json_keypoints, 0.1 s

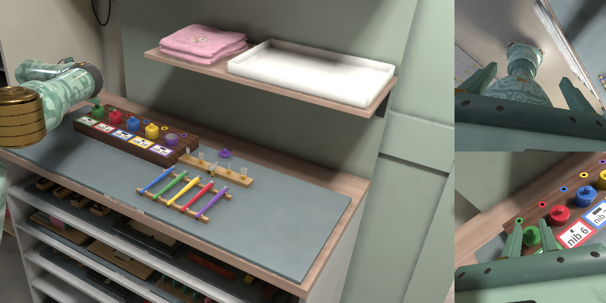R 644 -294 976, 32 -77 -55, -92 -38 0, 29. L 349 -1 1213, 0 0 -100, 0 -100 0, 110. Base. Camera -735 -529 1609, 84 -13 -52, -12 -99 5
{"right": {"points": [605.4, -201.8, 1041.9, 666.3, -285.0, 975.7, 620.9, -303.8, 975.8]}, "left": {"points": [349.5, -0.7, 1332.8, 349.4, -65.8, 1212.9, 349.3, 64.2, 1212.8]}, "base": [0.0, 0.0, 0.000]}

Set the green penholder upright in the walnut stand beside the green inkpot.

{"right": {"points": [573.9, -219.0, 1066.0, 638.2, -291.3, 991.0, 594.5, -313.6, 991.0]}, "left": {"points": [348.8, -1.5, 1333.1, 348.9, -66.5, 1213.2, 348.8, 63.5, 1213.1]}, "base": [0.0, -0.1, 0.000]}
